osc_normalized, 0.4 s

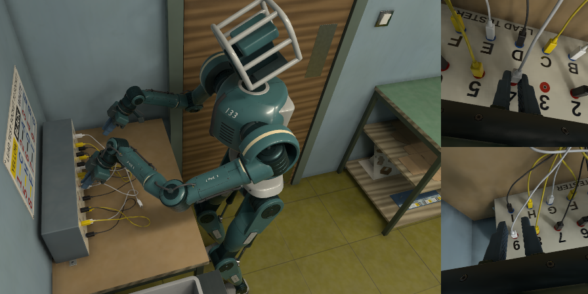R 509 -322 154, 66 0 -76, 0 100 -1, 22. L 610 -64 140, 65 -1 -76, 0 100 -1, 12. Base. Camera 482 843 1176, -28 -65 -70, -94 32 8

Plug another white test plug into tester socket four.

[0.000, 0.000, 0.000, 0.000, 0.000, 0.000, 0.60, 0.123, -0.003, 0.002, -0.009, -0.028, 0.001, 1.00, -0.002, 0.001, -0.001]
